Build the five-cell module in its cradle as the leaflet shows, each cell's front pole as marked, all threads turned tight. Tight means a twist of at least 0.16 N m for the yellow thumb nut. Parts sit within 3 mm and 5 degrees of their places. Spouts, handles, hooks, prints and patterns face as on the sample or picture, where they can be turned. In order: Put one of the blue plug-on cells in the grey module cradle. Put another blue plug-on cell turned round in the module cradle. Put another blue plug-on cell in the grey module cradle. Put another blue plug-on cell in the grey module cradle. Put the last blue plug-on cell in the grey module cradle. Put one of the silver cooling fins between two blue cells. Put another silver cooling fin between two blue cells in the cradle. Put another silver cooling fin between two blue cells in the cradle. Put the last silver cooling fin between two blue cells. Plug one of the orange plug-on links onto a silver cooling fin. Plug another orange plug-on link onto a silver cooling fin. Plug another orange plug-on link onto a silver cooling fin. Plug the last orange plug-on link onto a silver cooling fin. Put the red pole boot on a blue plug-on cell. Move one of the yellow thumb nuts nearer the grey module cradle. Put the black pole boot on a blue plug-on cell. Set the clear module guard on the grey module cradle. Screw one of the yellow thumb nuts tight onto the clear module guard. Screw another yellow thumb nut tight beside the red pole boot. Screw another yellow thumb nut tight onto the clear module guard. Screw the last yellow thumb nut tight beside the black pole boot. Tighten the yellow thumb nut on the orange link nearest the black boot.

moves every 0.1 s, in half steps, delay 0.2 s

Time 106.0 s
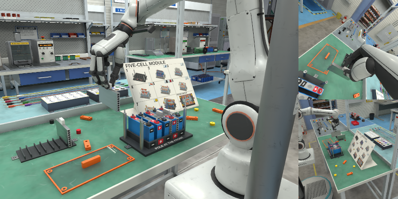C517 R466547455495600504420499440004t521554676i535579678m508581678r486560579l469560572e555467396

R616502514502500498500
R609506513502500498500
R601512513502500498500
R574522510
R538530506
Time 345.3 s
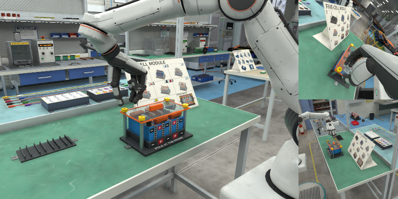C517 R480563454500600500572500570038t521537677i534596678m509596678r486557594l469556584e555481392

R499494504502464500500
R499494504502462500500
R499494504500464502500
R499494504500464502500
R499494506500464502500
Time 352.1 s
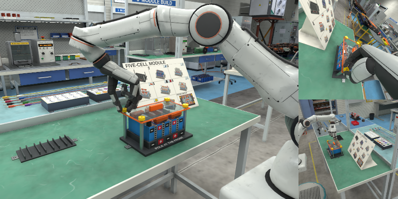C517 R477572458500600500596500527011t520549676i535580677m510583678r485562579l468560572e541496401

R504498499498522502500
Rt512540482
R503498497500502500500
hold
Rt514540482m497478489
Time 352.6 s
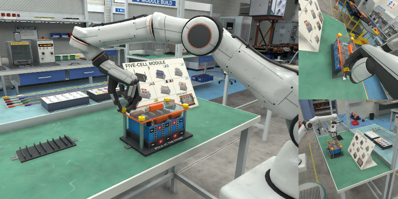C517 R477573458500600500600500507011t518549676i535580677m510584678r485562579l468560572e538502406

Rt511531488i496487494m498483492
R503496497t504511497i499495498m500494498
R506494499t499499500i500501500m501501500
R506492499t499499500m501502500
Rt499499500i500502500m501502500
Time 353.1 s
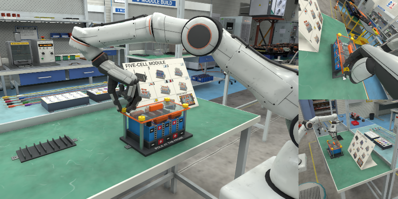C517 R477572458500600500600500507014t518547676i535581677m509584678r485562579l468560572e538502406

Rt500499500i500502500m501502500
R504494499500496500500t501496500i500506500m500506500r500499502l500499502
R504496499500472500500t502492500i500511500m499508500r501495505l501496504
R504498499500446500500t503494500i499510500r500497509l502495506
R502498498500434500500i499506500r500499505l501498505
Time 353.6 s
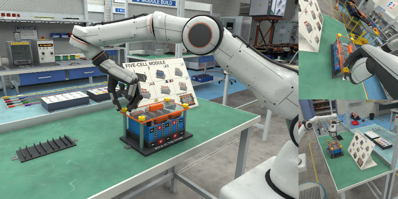C517 R477572458500600500599500511022t518544676i535586677m510589678r485561580l468559573e538502405

R502496498500428500500r500502507l501500504
R502498500502426502500t501500500m500500499r500501505l501500502
R502496498502426502500l501500502
R503496497502426502500r500499502l500500502
R503496497500426502500r500499502l500500502
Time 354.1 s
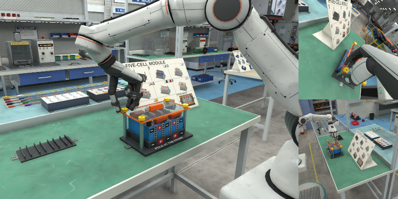C517 R477572458500600499568500573034t521539676i534594677m509594678r486559591l470556580e552484394

R503498497500426502500l500500502
R502498500502428502500t500501500m500499500r500499502l501500503
R503498497502452502500t500504500i499497500m500496500l501500503
R503502497500482502500
R502504500500496502500t500504500m500496500
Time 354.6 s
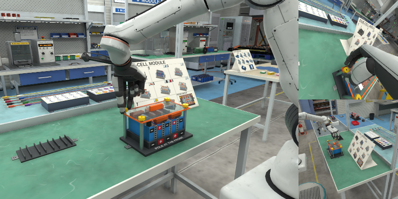C517 R477572458501600500515500599033t521539676i534594677m509594678r486558593l470556583e567474389

Rt500504500i500497500m500496500
Rm500496500
Rt500503500i500497500m500496500
Rt500499500i500497500m500496500
Rm500496500
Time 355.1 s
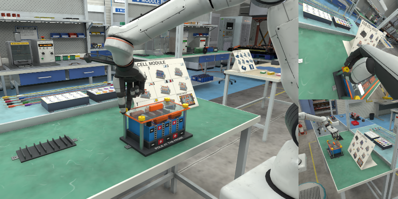C517 R477573458500600500511500599022t521545677i533589677m509587678r486557594l470556585e569473388

Ri500497500m500501500
Ri500497501m500501500
Ri500497501
Ri500496500
Ri500494500
R504498499500514500500t501511497i499494498m499495498r500500499l500500499
R504498499500530500500t502522494i498489496m499490496r500500496l501500496
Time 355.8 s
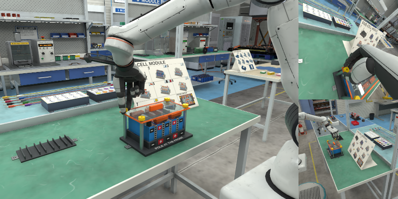C517 R477573458500600500511500599020t521544676i534584679m509586678r486557594l470556585e569473388

R502498500500536500500t502527491i497487494m499488494
R502498500500538500500t503529490i497485494m499487494r500500496l501501496
R504498499500538500500t505532488i497484493m499485493r500500496l501501496
R504496499500538498500t507535486i497483493m499483492r500500496
R504496499498538498500t508537485i496482493m500483492r500501496l500501497
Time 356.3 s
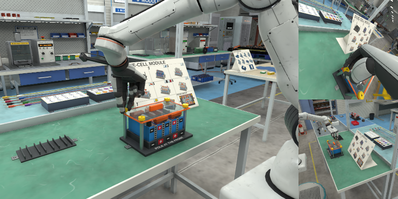C517 R477573458499600500536500593013t519548676i533581678m508584677r486557590l470556581e563476390

R506496501498538500500t509536485r500501496l500501497
R506496501500538500500t511535485m500482491r499501496l500501497
R506496499500536498500
R506496499500526498500t514536485i496484493m498481491r499501497l500501497
hold
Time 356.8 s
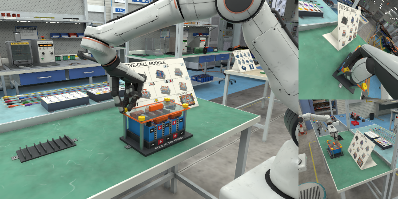C517 R477573458499600500567500575011t515549675i534579677m509584677r486558584l470558575e553483393

Rt517535485m498480490r500502498l500501498
hold
R508496498498502500500
R508496498498514500500t518535485r500502499
R508496498500528500500t516530488i496486494m500483492
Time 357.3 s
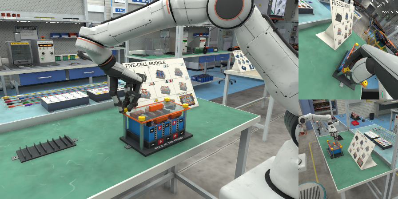C517 R477573458500600501574500567010t514550674i534578677m508584677r486560580l469559572e550486395

Rt507513496i498494498m500493497r500500499
R507496496500500500500t499500500i500501500m499500500r500499500
R507496496498482500500t500499500m499501500
R507496496498470500500t501499500i500502500m500502500
R505494497500466500500t501499500i500502500m500502500
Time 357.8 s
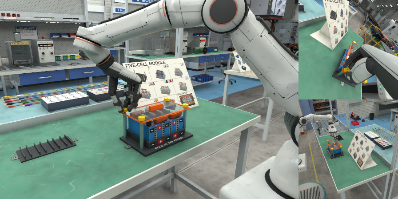C517 R477573458500600500579500561013t513548675i535579677m508585677r486560580l469559572e549487396

R505494497502464500500t501497500i500505500m500505500r500499501l500500501
R504496499500474500500t504490501i499514500m500510501r500497504l500499502
Rt506488501i499517500m501508500r500498509l501497507
Rt506493501i499513500m501505500r500499507l501498505
Ri499503500r500500505l501498508
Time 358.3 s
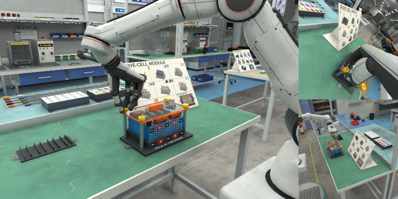C517 R477572458500600500561500579024t515543675i535586677m508591678r486559581l469559573e555481393

R504496499r500500503
R504482499r500500503l501499505
R502462500r500500503
R502436500r500500503
R504416499t500497500i500502500m500504500l500500501
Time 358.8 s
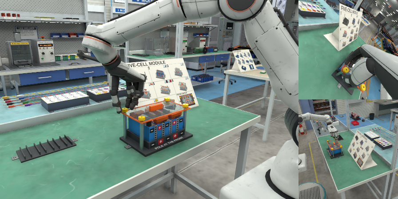C517 R477571458500600500561500580039t521536676i533597678m509596678r486557590l470555583e555481393

R504404499t500492500i500508500m500509500
R502402500t500490500i500510500m500511500
R502420500
R504444499500498500500
R502482500
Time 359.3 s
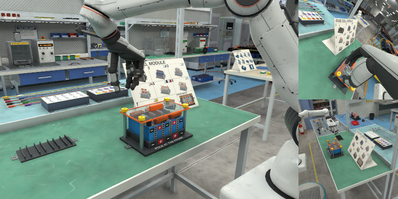C517 R477546458499600500561500580056t521528676i533605678m509605678r486557593l470555585e558479391

R502512500
R502520500
hold
hold
hold
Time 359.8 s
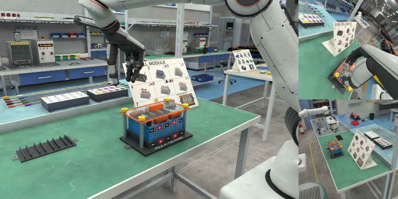C517 R477545458500600500560500580060t521526676i533607678m509607678r486557593l470555585e558479391

hold
hold
hold
hold
hold
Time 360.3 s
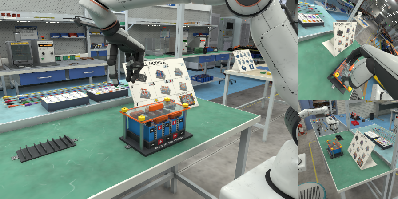C517 R477544458500600500560500580060t521526676i533607678m509607678r486557593l470555585e559479391

hold
hold
hold
hold
hold
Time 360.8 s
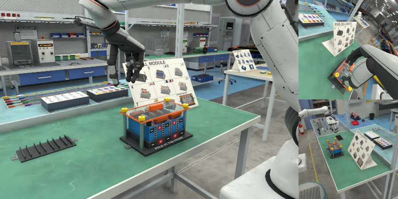C517 R477544458500600500560500580060t521526676i533607678m509607678r486557593l470555585e559479391

done
